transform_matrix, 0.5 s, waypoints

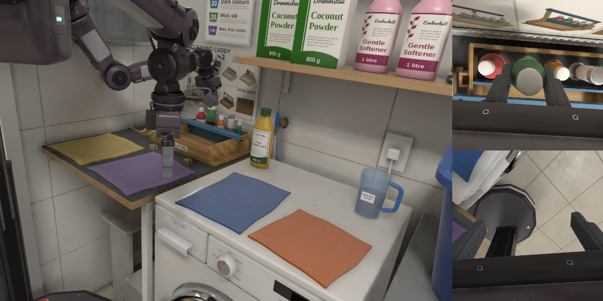R 385 -221 1044, 0 0 -100, 0 -100 0, 110. L 598 506 1028, 29 23 -93, 64 -77 0, 38. Base. Camera 367 -879 1321, 21 91 -35, 98 -19 8
right matrix: 1.000 -0.001 -0.004 0.385 -0.001 -1.000 0.001 -0.221 -0.004 -0.001 -1.000 1.044; gripper: 0.110
left matrix: 0.717 0.635 0.287 0.598 0.592 -0.772 0.231 0.506 0.368 0.005 -0.930 1.028; gripper: 0.038
base: 0.000 0.000 0.000

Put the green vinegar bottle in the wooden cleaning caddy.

right matrix: 1.000 0.000 -0.004 0.384 0.000 -1.000 0.002 -0.222 -0.004 -0.002 -1.000 1.044
left matrix: 0.710 0.639 0.296 0.597 0.591 -0.769 0.243 0.505 0.383 0.002 -0.924 1.009; gripper: 0.036
